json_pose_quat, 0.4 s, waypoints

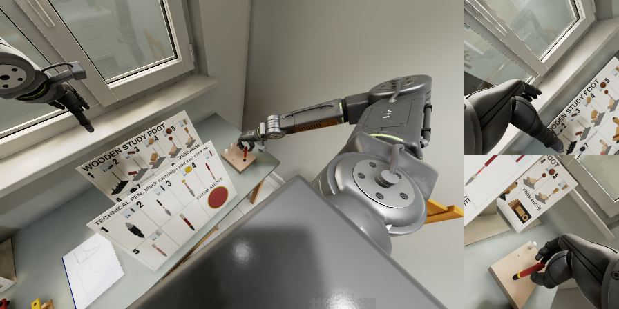R 418 -345 139, 0 -1 -100, 92 39 0, 21, tips 13 23 104, 20 56 106, 5 56 105, -9 34 55, -18 33 49. L 564 75 442, 0 0 -100, -100 0 0, 81, tips 13 10 103, 18 -89 104, 3 -90 105, -11 -90 102, -24 -88 86. Base. Head -36 55. Camera 112 -44 705, 46 -33 -82, -59 -81 0
{"right": {"position": [0.418, -0.345, 0.139], "rotation": [0.002, 0.551, 0.835, -0.004], "gripper": 0.021, "thumb": [0.013, 0.023, 0.104], "index": [0.020, 0.056, 0.106], "middle": [0.005, 0.056, 0.105], "ring": [-0.009, 0.034, 0.055], "little": [-0.018, 0.033, 0.049]}, "left": {"position": [0.564, 0.075, 0.442], "rotation": [0.000, 0.707, -0.707, -0.001], "gripper": 0.081, "thumb": [0.013, 0.010, 0.103], "index": [0.018, -0.089, 0.104], "middle": [0.003, -0.090, 0.105], "ring": [-0.011, -0.090, 0.102], "little": [-0.024, -0.088, 0.086]}, "base": [0.000, 0.000, 0.000], "head": [-0.630, 0.965]}

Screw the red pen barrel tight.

{"right": {"position": [0.418, -0.347, 0.140], "rotation": [-0.002, 0.551, 0.835, 0.001], "thumb": [0.013, 0.022, 0.104], "ring": [-0.009, 0.034, 0.056]}}
